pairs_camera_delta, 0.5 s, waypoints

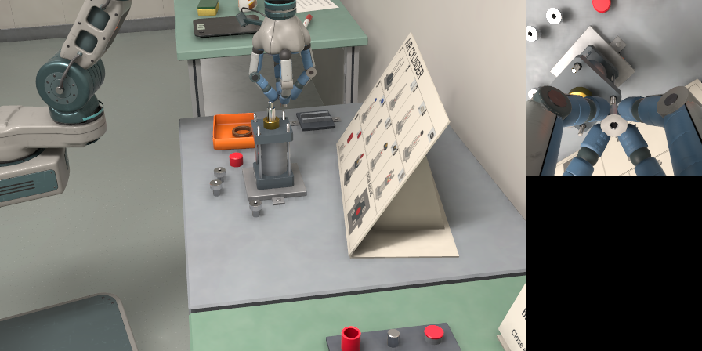R 40 -165 1416, 4 86 51, 99 -10 9, 18, tips 0 -19 156, 18 0 156, 0 19 156, -19 0 156. Base. Camera 767, -4 -86 -51

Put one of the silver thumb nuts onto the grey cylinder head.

position x=+1 y=+18 z=+8 rotation rx=-0.3 ry=+0.0 rz=+0.1 grip=-15 thumb thumb_x=+0 thumb_y=+10 thumb_z=-5 index index_x=-17 index_y=+0 index_z=-9 middle middle_x=+0 middle_y=-16 middle_z=-8 ring ring_x=+18 ring_y=+0 ring_z=-10
